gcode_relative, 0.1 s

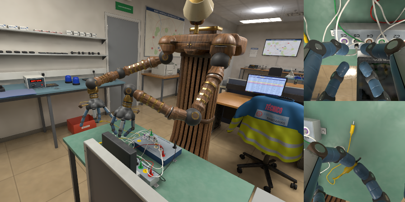R 720 -312 146, 1 25 -97, -63 -75 -20, 4, tips 0 -11 161, 121 0 175, 0 12 162, -123 0 175. L 692 -81 148, 23 -4 -97, -68 71 -19, 38, tips 0 30 179, 28 0 178, 0 -28 178, -28 0 179. Base. Camera 1219 665 661, -70 -65 -30, -69 72 5

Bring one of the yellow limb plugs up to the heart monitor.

T1 G91 G1 X-5.4 Y-0.6 Z21.5 A3.5 B-0.3 C1.1 S0.0
T2 G91 G1 X-14.0 Y-2.0 Z12.3 A0.4 B2.9 C0.1 S44.0
